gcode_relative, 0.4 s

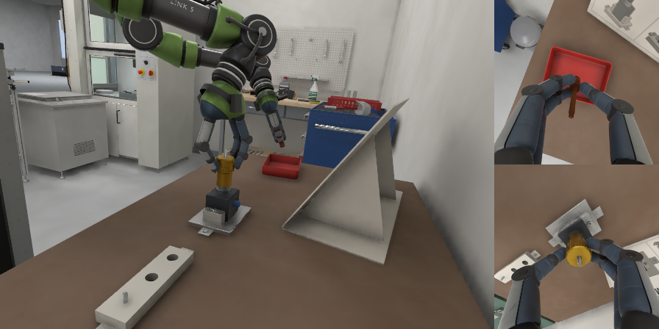R 555 75 123, 7 4 -100, 51 86 7, 27, tips 0 -22 145, 12 22 146, -12 23 147. L 593 461 107, 41 11 -91, 25 -97 0, 6, tips 0 12 145, 12 -10 146, -12 -11 146. Base. Camera 747 -446 296, -26 92 -30, 95 29 8

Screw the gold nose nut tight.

T1 G91 G1 X0.2 Y1.5 Z-0.5 A1.8 B2.8 C-44.5 S12.2
T2 G91 G1 X0.0 Y0.0 Z0.0 A0.0 B0.0 C0.0 S0.0
